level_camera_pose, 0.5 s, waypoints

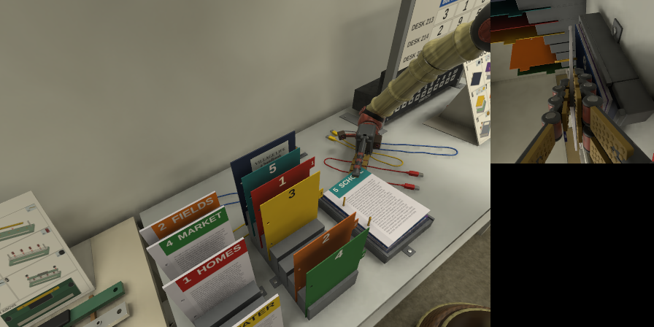R 252 559 542, -46 13 -88, 13 99 7, 3. Base. Camera 630, -10 65 75, 99 15 0
R563640386454513412513599507003 B500500500

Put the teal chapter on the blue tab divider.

R563640386454513412513599508018
